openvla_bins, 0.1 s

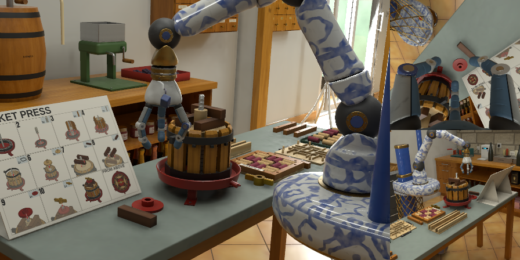R -78 26 1276, -4 97 25, -92 -13 38, 63, tips 0 -39 147, 34 20 147, -34 20 147. Base. Camera 572, 4 -97 -25

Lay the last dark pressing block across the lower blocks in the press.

125 134 132 127 152 134 113 128 128 128 128 128 128 128 128 128 128 128 128
